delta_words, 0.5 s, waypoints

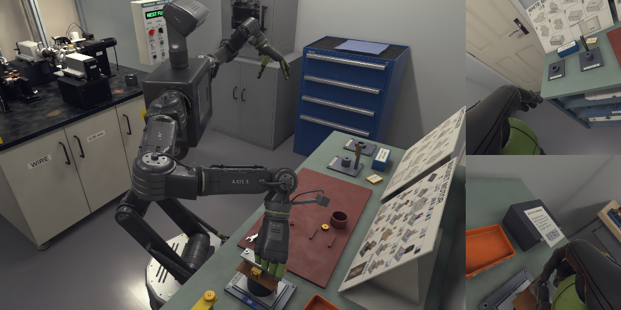R 100 665 523, 1 100 0, -22 1 -98, 0, tips 15 35 106, 19 55 108, 7 43 69, -10 41 61, -22 40 55. L 166 468 1375, 0 100 0, -99 0 15, 96, tips 15 12 123, 21 -106 124, 4 -106 125, -13 -107 122, -28 -104 102. Base. Camera 775, -1 53 85, 100 1 0

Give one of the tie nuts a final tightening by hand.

R down 2 cw 17t505512494i502489493m500500500r500500500l500500500 L down 1t500500500 B500500500
